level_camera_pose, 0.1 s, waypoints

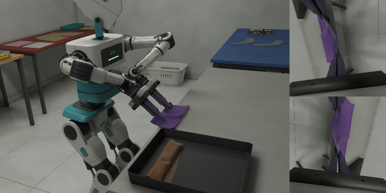R 51 638 1275, 70 64 -32, 58 -77 -28, 5. L 99 650 1430, 70 64 -32, -58 77 28, 3. Base. Camera 661, -2 38 93, 100 4 0
R513660569570564468558423472005 L525663608570564468442577528003 B500500500

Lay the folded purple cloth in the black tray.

R512661569570563468557423473007 L525663608569564468442577527001
